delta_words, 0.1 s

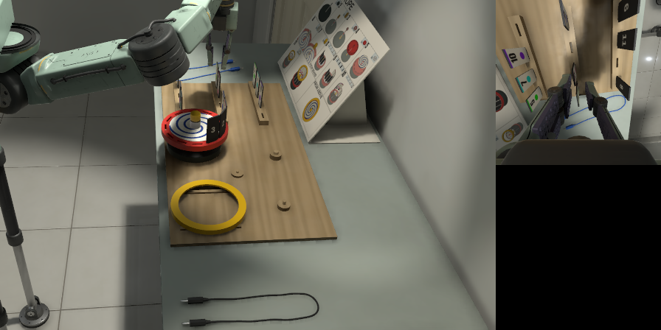R -18 697 1331, -1 100 -1, -100 -1 0, 22. Base. Camera 826, 5 61 79, 100 -9 0

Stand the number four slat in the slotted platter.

R down 8 away 37 ccw 7
